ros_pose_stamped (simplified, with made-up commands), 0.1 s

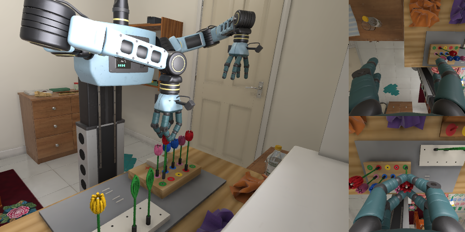R 410 -85 226, 0 -1 -100, 1 -100 1, 0, tips 19 -5 130, 19 5 131, -19 5 130, -19 -5 131. L 428 315 405, 0 0 -100, 0 -100 0, 112, tips 19 66 131, 19 -66 131, -19 -66 131, -19 66 131. Base. Camera 825 -554 465, -61 74 -27, 76 65 7
right_pose: {position: {x: 0.4104, y: -0.0845, z: 0.2264}, orientation: {x: 1.000, y: 0.006, z: 0.000, w: 0.005}}
right_gripper: {position: 0.0000}
right_thumb: {thumb_x: 0.0190, thumb_y: -0.0051, thumb_z: 0.1301}
right_index: {index_x: 0.0186, index_y: 0.0053, index_z: 0.1307}
right_middle: {middle_x: -0.0186, middle_y: 0.0052, middle_z: 0.1301}
right_ring: {ring_x: -0.0186, ring_y: -0.0053, ring_z: 0.1305}
left_pose: {position: {x: 0.4280, y: 0.3150, z: 0.4050}, orientation: {x: -1.000, y: 0.000, z: 0.001, w: 0.001}}
left_gripper: {position: 0.1117}
left_thumb: {thumb_x: 0.0186, thumb_y: 0.0661, thumb_z: 0.1310}
left_index: {index_x: 0.0186, index_y: -0.0661, index_z: 0.1310}
left_middle: {middle_x: -0.0186, middle_y: -0.0661, middle_z: 0.1310}
left_ring: {ring_x: -0.0186, ring_y: 0.0661, ring_z: 0.1310}
base: {forward: 0.0000, left: 0.0000, turn_left: 0.000}

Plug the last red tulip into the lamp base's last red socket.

right_pose: {position: {x: 0.4029, y: -0.0412, z: 0.2259}, orientation: {x: 1.000, y: 0.006, z: 0.000, w: 0.000}}
right_thumb: {thumb_x: 0.0189, thumb_y: 0.0070, thumb_z: 0.1235}
right_index: {index_x: 0.0186, index_y: -0.0166, index_z: 0.1177}
right_middle: {middle_x: -0.0186, middle_y: -0.0154, middle_z: 0.1183}
right_ring: {ring_x: -0.0186, ring_y: 0.0156, ring_z: 0.1185}
left_pose: {position: {x: 0.4279, y: 0.3152, z: 0.4049}, orientation: {x: -1.000, y: 0.000, z: 0.001, w: 0.000}}
base: {forward: 0.0000, left: 0.0001, turn_left: 0.000}
